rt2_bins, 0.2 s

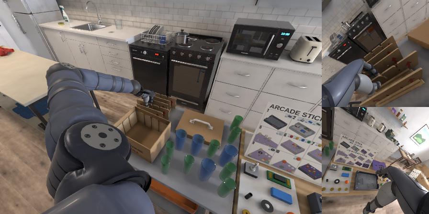R 451 -217 1270, 0 0 -100, 100 0 0, 96, tips 15 -12 123, 21 106 124, 4 106 125, -13 107 122, -28 104 102. L 426 660 890, 0 -1 -100, -88 -47 0, 8, tips 15 -35 125, 24 -59 125, 6 -58 125, -10 -40 66, -21 -39 60. Base. Head 54 42. Camera 99 68 1475, 43 60 -67, 81 -58 0

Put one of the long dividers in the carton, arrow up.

0 128 128 128 128 128 128 0 128 128 128 128 128 128 128 128 128 128 128 128 128 128 128 128 128 128 128 128 128 255 128 126 128 128 130 128 128 131 128 128 128 128 128 128 128 128 128 128 128 128
